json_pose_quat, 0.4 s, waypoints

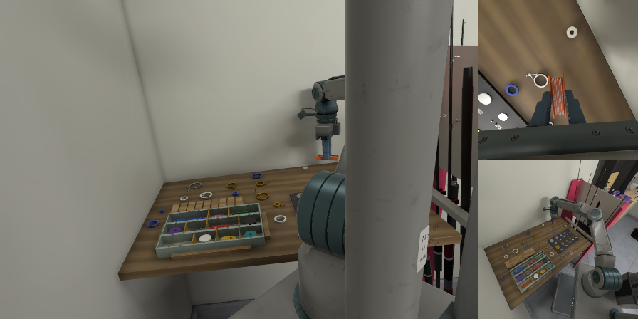R 481 -500 79, 0 0 -100, 43 -91 0, 21. Base. Camera -170 331 485, 77 -53 -35, -60 -79 -12
{"arm": {"position": [0.481, -0.500, 0.079], "rotation": [0.000, -0.976, -0.218, 0.002], "gripper": 0.021}, "base": [0.000, 0.000, 0.000]}

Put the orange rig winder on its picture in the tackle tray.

{"arm": {"position": [0.528, -0.347, 0.079], "rotation": [0.000, -0.957, -0.290, 0.002], "gripper": 0.019}}
